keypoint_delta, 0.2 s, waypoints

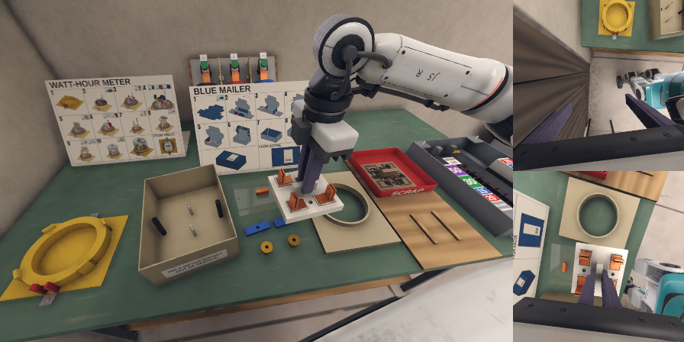R 107 312 281, 0 100 -1, 26 -1 -96, 14. L -499 81 -192, 0 100 0, 94 0 34, 128. Base. Head -20 44. Camera 494, 0 70 72, 100 0 0

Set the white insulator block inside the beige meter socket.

R447493499504499489496499515 L500500500500501500500501500 B500500499 E502500
